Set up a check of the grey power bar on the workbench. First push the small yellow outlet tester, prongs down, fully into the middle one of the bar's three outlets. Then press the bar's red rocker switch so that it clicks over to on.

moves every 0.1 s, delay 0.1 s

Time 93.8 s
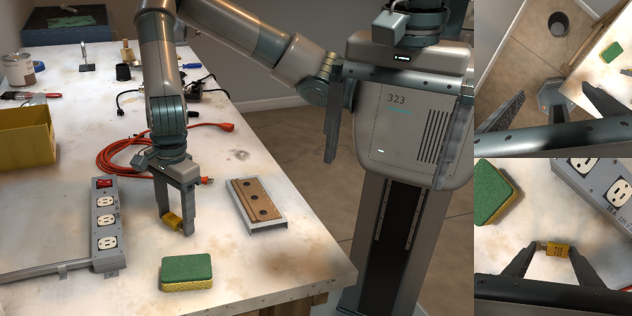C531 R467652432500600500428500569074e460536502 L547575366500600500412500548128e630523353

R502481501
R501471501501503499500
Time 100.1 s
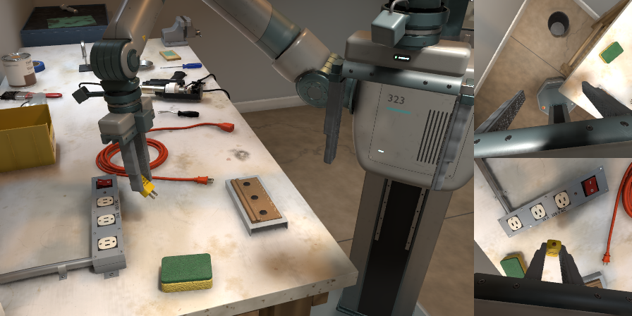C531 R449625432505600499527500596028e472519505 L547575366500600500412500548128e630523353

R483497496503487519500e496504496
R482498496502487519500e496505497
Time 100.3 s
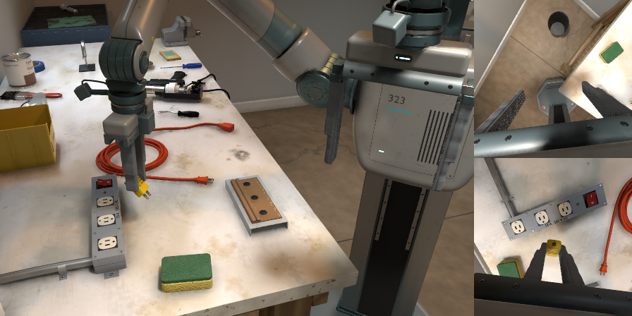C531 R446624431491600502518500598028e472519504 L548575366500600500412500548128e630523353

R483498495501487520500e499501495
R484498494501487520500e498502497
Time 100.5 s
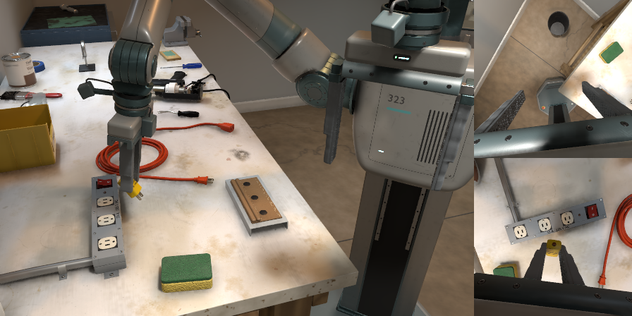C531 R443624431482598502512500599028e472519504 L547575366500600500412500548128e630523353

R485498494500487520500e495505499
R485499494499488519500e495506499 L502499500
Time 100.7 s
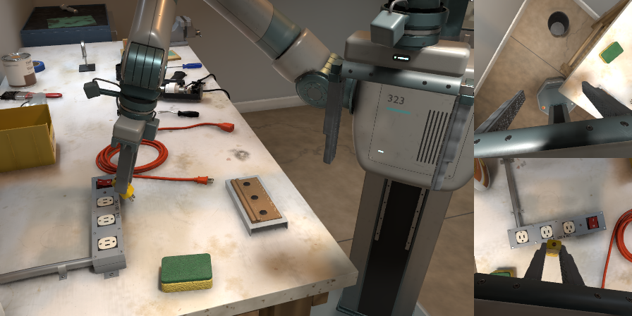C531 R439624429467594501502500600028e472520504 L547575366500600500412500548128e630523353

R484501494498488519500
R485502493498487520500
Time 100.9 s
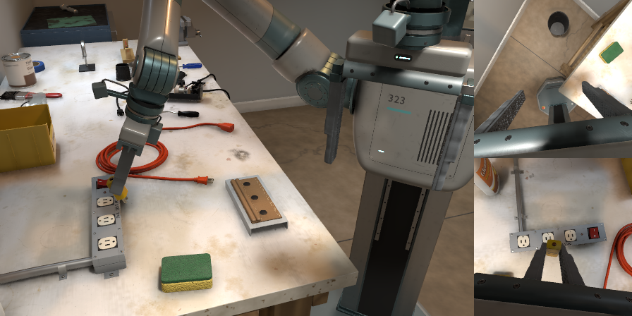C531 R436624428457590497495500600028e471521504 L547575366500600500412500548128e630523353

R486504493497487520500
R489507494497488518500
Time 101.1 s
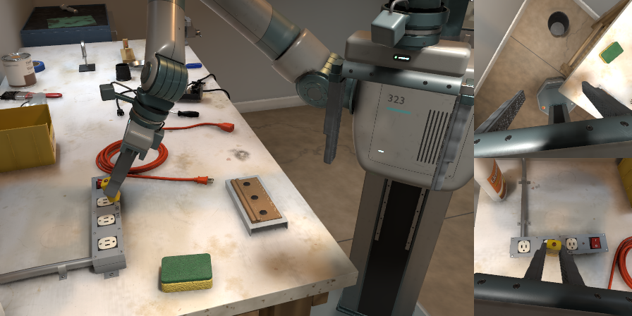C531 R434625428449586494489500599028e471521503 L547575366500600500412500548128e630523353

R492509495497490515500
R494510496497492512500
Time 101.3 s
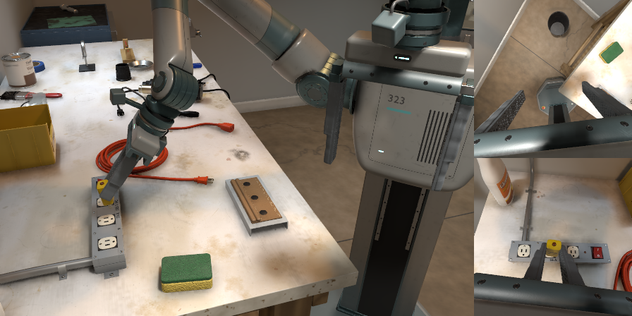C531 R432626426440580488481500598028e470522503 L547575366500600500412500548128e630523353

R497509497497494509500
R499507498498496506500
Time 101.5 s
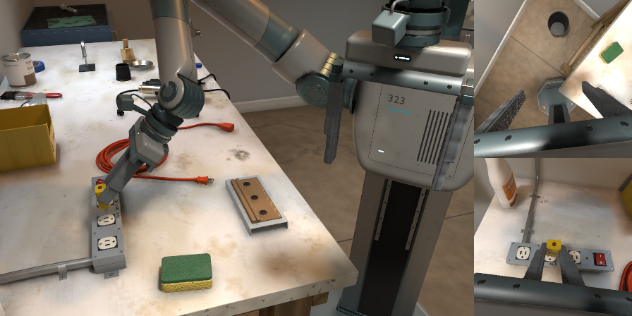C531 R430628426435574484476500597028e468525503 L547575366500600500412500548128e630523353

hold
hold
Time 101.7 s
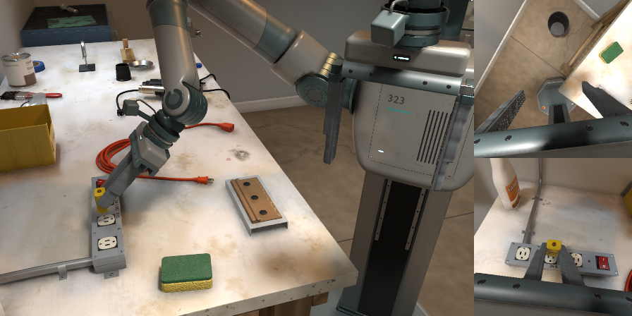C531 R430630425433571481473500596028e466527503 L547575366500600500412500548128e630523353

hold
hold
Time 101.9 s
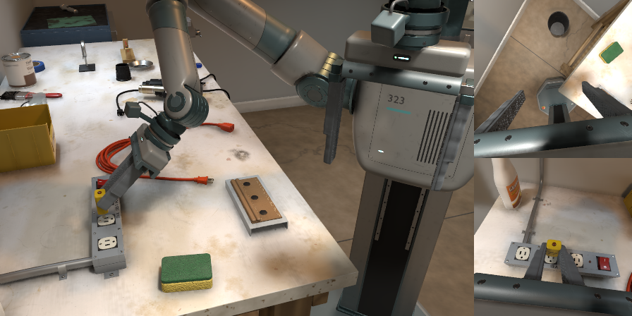C531 R430630425432571480473500596028e466528503 L547575366500600500412500548128e630523353

R502500501500499500500
R502503501
R503505501
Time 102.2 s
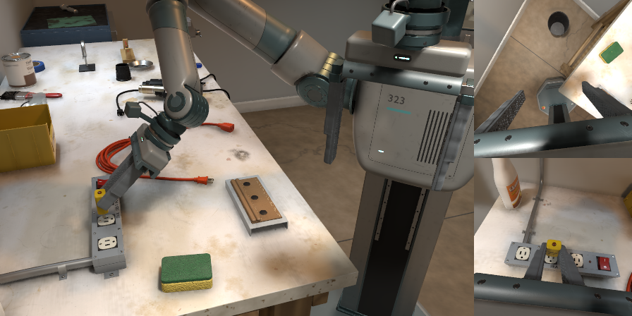C531 R430631425432571480472500596028e465528503 L547575366500600500412500548128e630523353

R502505501
R502505500
